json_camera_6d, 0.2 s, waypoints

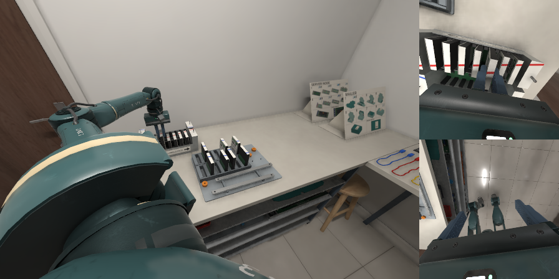R 370 165 156, 0 81 59, 59 48 -65, 110. L -251 -25 728, 0 81 59, -94 20 -28, 14. Base. Head 54 36. Camera 538, 0 -81 -59
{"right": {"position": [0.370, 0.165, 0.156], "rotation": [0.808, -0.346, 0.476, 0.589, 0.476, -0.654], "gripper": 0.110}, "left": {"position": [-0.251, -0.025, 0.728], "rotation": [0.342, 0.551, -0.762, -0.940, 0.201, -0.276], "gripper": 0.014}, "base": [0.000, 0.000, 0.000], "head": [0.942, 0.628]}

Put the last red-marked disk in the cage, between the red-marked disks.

{"right": {"position": [0.371, 0.165, 0.156], "rotation": [0.808, -0.346, 0.476, 0.589, 0.476, -0.654], "gripper": 0.110}, "left": {"position": [-0.251, -0.005, 0.742], "rotation": [0.342, 0.550, -0.762, -0.940, 0.203, -0.275], "gripper": 0.000}, "base": [0.000, 0.000, 0.000], "head": [0.939, 0.628]}
